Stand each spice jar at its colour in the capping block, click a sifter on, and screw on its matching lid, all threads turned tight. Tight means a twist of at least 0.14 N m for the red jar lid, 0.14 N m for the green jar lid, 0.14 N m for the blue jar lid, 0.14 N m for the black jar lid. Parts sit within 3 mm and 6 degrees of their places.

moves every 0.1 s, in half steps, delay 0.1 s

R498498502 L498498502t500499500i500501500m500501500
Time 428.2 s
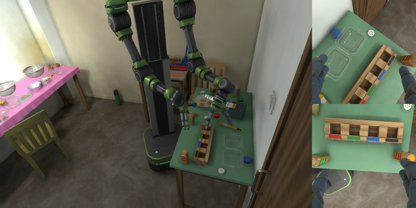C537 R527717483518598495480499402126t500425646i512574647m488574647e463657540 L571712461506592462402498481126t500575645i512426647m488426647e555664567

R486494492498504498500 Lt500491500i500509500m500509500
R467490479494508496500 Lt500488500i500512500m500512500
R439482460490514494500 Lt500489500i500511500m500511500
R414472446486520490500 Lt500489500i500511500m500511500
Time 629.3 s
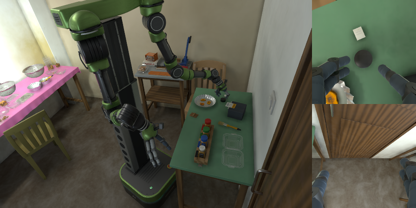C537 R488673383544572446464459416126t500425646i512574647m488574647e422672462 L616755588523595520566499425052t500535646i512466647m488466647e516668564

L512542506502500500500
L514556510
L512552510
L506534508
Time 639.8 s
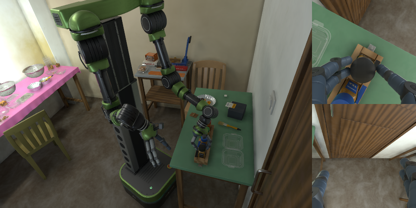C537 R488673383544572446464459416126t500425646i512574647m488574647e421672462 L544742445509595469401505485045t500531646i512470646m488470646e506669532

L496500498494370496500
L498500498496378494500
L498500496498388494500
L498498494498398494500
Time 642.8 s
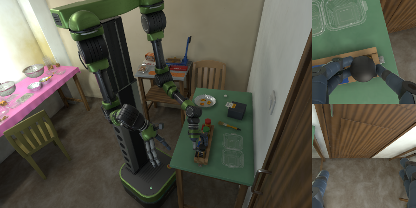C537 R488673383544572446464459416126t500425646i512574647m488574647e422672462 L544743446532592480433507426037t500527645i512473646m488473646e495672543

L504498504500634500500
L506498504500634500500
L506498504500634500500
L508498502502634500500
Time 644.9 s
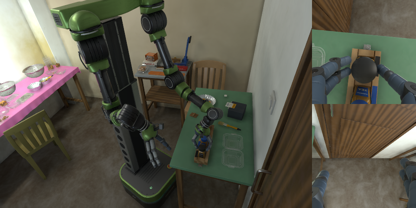C537 R488673383544572446464459416126t500425646i512574647m488574647e421672462 L545743446498593463403507523046t500532645i512469647m488469647e512665525

L490496500498366500500
L492498496498366500500
L494498494496366500500
L496498494496372500500
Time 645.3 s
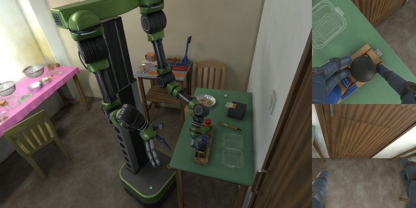C537 R488673383544572446464459416126t500425646i512574647m488574647e421672462 L544743446526593473416508446046t500532645i512469647m488469647e499671539

L498498494496384498500
L498498494496392498500
L498498494498398498500
L498498494498400500500
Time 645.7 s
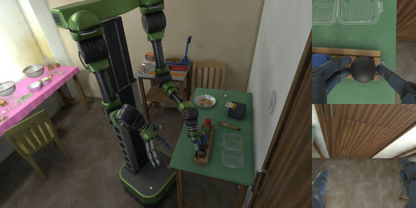C537 R488673383544572446464459416126t500425646i512574647m488574647e422672462 L544743446538592499478508403046t500532645i512469647m488469647e494672541

L498496494496416500500
L498498496496446498500
hold
hold
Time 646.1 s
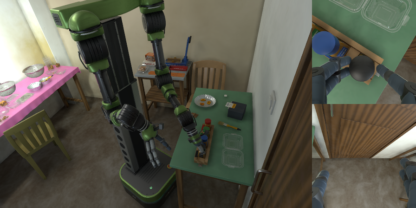C537 R488673383544572446464459416126t500425646i512574647m488574647e422672462 L544743445537592511514506401046t500532645i512469647m488469647e495671536

L500498504
hold
hold
L500500502500502502500t500496500i500504500m500504500
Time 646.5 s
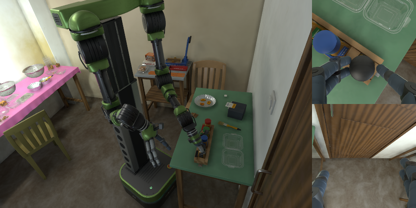C537 R488673383544572446464459416126t500425646i512574647m488574647e422672462 L544743445537592511515506401046t500532645i512469647m488469647e495671536

L500500502500504502500t500495500i500505500m500505500
L500500504500506502500t500495500i500505500m500505500
L500498504500514500500t500495500i500499500m500501500
L498500506502540500500t500497499i500502499m500502499
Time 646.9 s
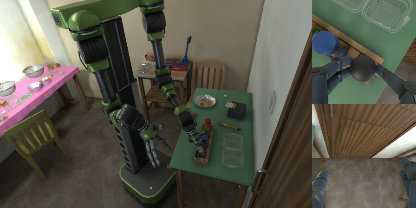C537 R488673383544572446464459416126t500425646i512574647m488574647e422672462 L544743445536593510512506401039t500528646i512471647m488472647e495671536

L498500508502568500500t500494498i500506499m500505499
L498500508500588500500t500490497i500511498m500509498
L500498508498598500500i500510498
L500498508498602500500t500489497m500508498
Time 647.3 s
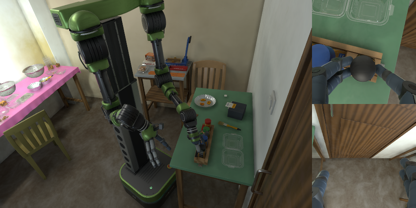C537 R488673383544572446464459416126t500425646i512574647m488574647e422672462 L544743445538593497474508404037t500527645i512472647m488473646e494672541

L502498506498612500500
L502500506498622500500
L502500504498630502500
L504498506500634502500
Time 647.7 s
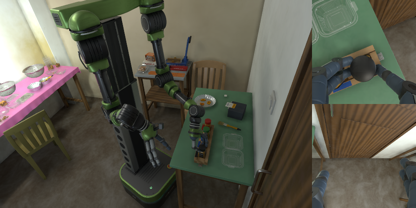C537 R488673383544572446464459416126t500425646i512574647m488574647e422672462 L544743446528592474420507440037t500527645i512473647m488473646e496672542

L506498504500636502500
L506498504500636502500
L508498502502634500500
L506500502502632500500
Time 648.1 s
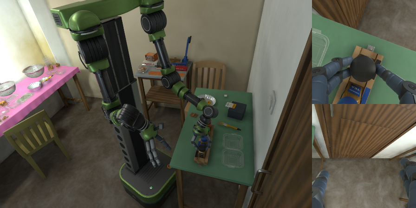C537 R488673383544572446464459416126t500425646i512574647m488574647e422672462 L544743446500592461401507516037t500527645i512473647m488473646e507668531

L504498504502602500500
L502498504502560502500
L500498504504524500500
hold
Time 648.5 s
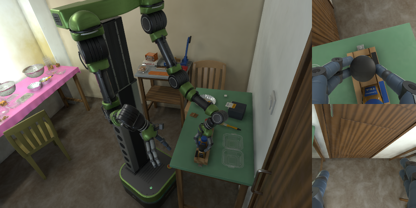C537 R488673383544572446464459416126t500425646i512574647m488574647e422672462 L545744446480592467424506564037t500527645i512473647m488473646e519660517

hold
hold
Lt500491498i500508498m500507499
L500498502500496500500t500496499i500504499m500503499
L498498502500494500500t500501500i500499500m500499500
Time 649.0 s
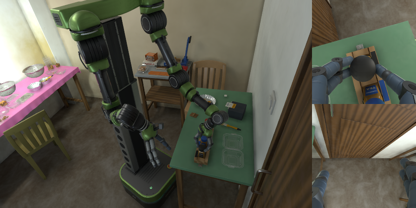C537 R488673383544572446464459416126t500425646i512574647m488574647e421672462 L545743446480593468425506565037t500527645i512472647m488473646e519659516

L498498502500484500500t500502500i500498500m500498500
L496498502500450500500t500503500i500497500m500497500
L494498500500410500500
L492500502498380500500m500499500
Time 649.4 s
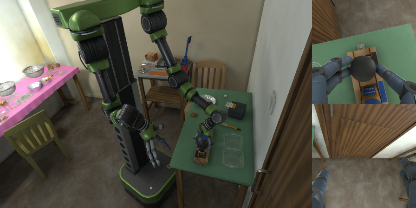C537 R488673383544572446464459416126t500425646i512574647m488574647e421672462 L545743446486593465414506551042t500530645i512470647m488471646e515663522

L490498502498370500500
L490498500498366500500
L490496498498366500500
L494498496498366500500t500501500
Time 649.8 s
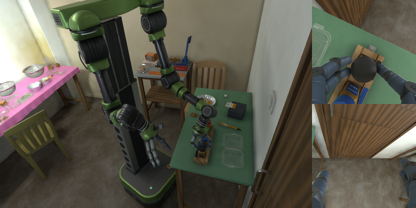C537 R488673383544572446464459416126t500425646i512574647m488574647e421672462 L544744446511593464401507487044t500531645i512469647m488470646e504669534

L494498496498368500500m500499500
L496498496498376498500
L498498494498386498500
L498498494498394498500
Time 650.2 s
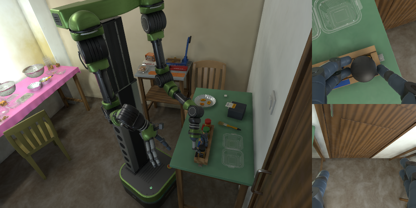C537 R488673383544572446464459416126t500425646i512574647m488574647e422672462 L544744446533593483439507421045t500531645i512469647m488470646e495672543

L498498494498398500500
L498498494498402500500
L500496492498424498500
L500498496498456498500
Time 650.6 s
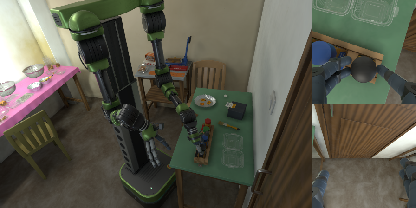C537 R488673383544572446464459416126t500425646i512574647m488574647e422672462 L544743445537593506496508400045t500532645i512469647m488469646e494671539

hold
hold
hold
L498498504t500499500i500502500m500501500
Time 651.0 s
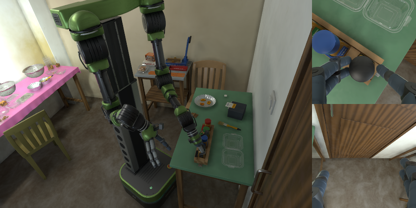C537 R488673383544572446464459416126t500425646i512574647m488574647e422672462 L544743445536593512515507401046t500532645i512469647m488469646e495671535

L498498504500504500500t500496500i500505500m500504500
L498498504498506500500
L498500504498514500500t500496500i500501500m500504500
L498500506500538500500t500501500i500499500m500504500
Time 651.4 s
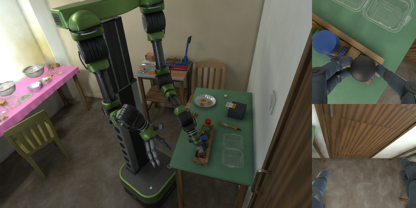C537 R488673383544572446464459416126t500425646i512574647m488574647e422672462 L544743445536593511514507401041t500529645i512472647m488471646e495671536

L498500508502568500500t500497499i500504499m500502500
L498500508500590500500t500490498i500510498m500506499
L500498508498598500500t500483495i500514496m500510497
L500498506498602500500t500483495i500513497m500511497
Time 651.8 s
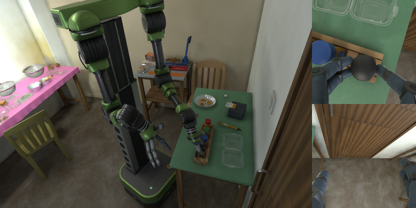C537 R488673383544572446464459416126t500425646i512574647m488574647e422672462 L544744446537593497474507404037t500528645i512473646m488474646e494672543

L500498506498610500500t500483495i500514497m500512497
L502498504498622500500i500515496
L502498504498630500500
L504498504498634500500
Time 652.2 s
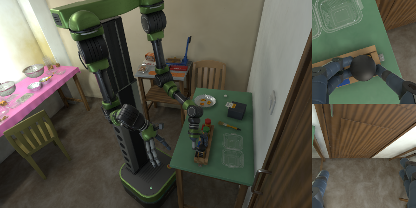C537 R488673383544572446464459416126t500425646i512574647m488574647e422672462 L544744446530593477426507433036t500526645i512473647m488475646e496672543

L504498504498636500500
L506498504500636500500
L506498502502634500500
L506498500502632500500
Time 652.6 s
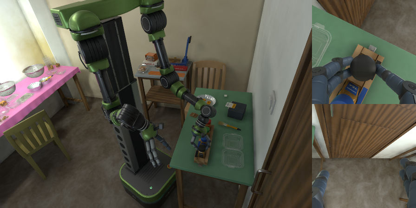C537 R488673383544572446464459416126t500425646i512574647m488574647e422672462 L544744446505592461400508506035t500526645i512473647m488474646e507668532

L504496500502602502500
L500496500502562502500
L496496500502526500500
hold
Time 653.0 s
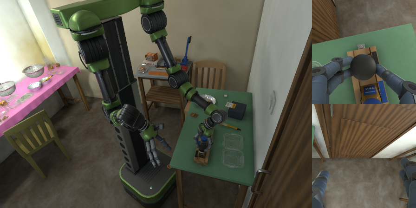C537 R489673383544572446464459416126t500425646i512574647m488574647e422672462 L545744447480592466422506562035t500526645i512473647m488476646e519660518

Lm500509498
L494498498
Lt500486495i500515496m500508498
Lt500494498i500507498m500504499
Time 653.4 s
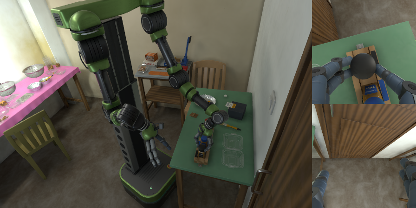C537 R488673383544572446464459416126t500425646i512574647m488574647e421672462 L545744447480592467424506564035t500526645i512472647m488476646e519660517

Lt500501500i500499500m500499500
Lt500502500i500498500m500498500
Lt500503500i500497500m500497500
L498500500t500503500i500496500m500496500
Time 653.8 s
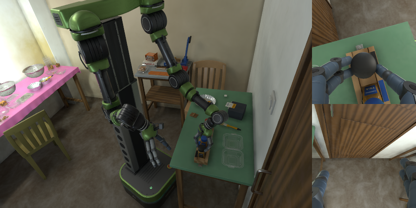C537 R488673383544572446464459416126t500425646i512574647m488574647e421672462 L544743447479592467424506565039t500529645i512470647m488474645e519660517

Lt500503500m500496500
Li500499500m500496500
Lm500498500
hold
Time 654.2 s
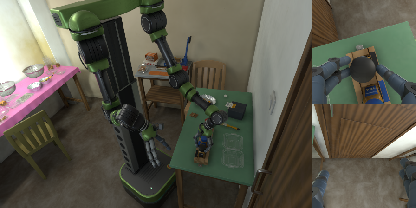C537 R488673383544572446464459416126t500425646i512574647m488574647e421672462 L544744446480592468425506566045t500531645i512467647m488470645e519659516

hold
L498480504494490502500t500506500i500495500m500494500
L498462508486478508500t500507500i500494500m500493501
L497444520480466513500m500493501
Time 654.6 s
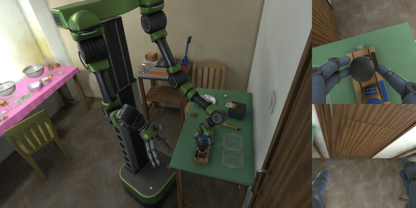C537 R488673383544572446464459416126t500425646i512574647m488574647e421672462 L544741447480591464421507561053t500535645i512465647m488466646e517662520

L493436532474460517500
L491434546472456517500i500499500
L489434552472456517500t500501501
L488436554473454519500
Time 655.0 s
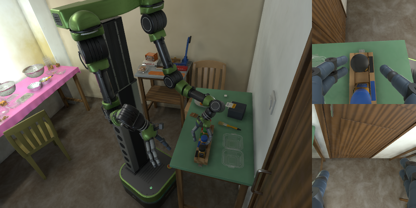C537 R488673383544572446464459416126t500425646i512574647m488574647e421672462 L544731452482584449410507542059t500538645i512462647m488463646e511667531

L487438552473456519500
L489446546476460517500
L491456538480468513500
L495474524
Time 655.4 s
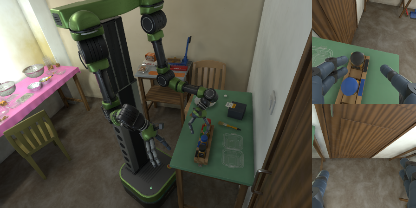C537 R488673383544572446464459416126t500425646i512574647m488574647e422672462 L542721460490574433402502518059t500539646i512462647m488463646e499672546

L496488512492492504500
hold
hold
hold
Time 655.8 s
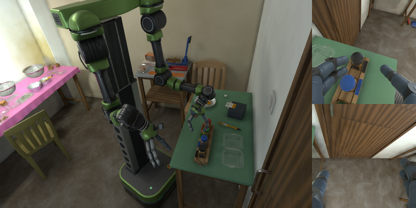C537 R488673383544572446464459416126t500425646i512574647m488574647e422672462 L541719462492570429401500512059t500539646i512462647m488463646e494673550

hold
hold
hold
hold
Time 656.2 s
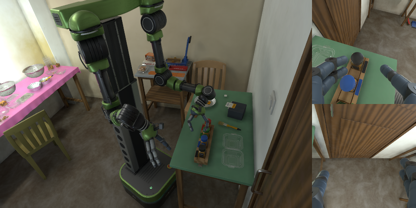C537 R488673383544572446464459416126t500425646i512574647m488574647e422672462 L541719462491570429401500512059t500539646i512462647m488463646e494673550

hold
hold
hold
hold
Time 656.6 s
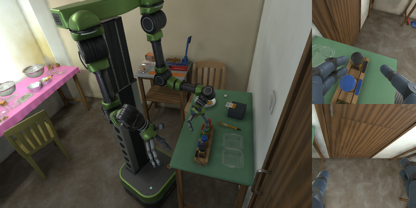C537 R488673383544572446464459416126t500425646i512574647m488574647e422672462 L541719462491570429401500512059t500539646i512462647m488463646e494673550

done
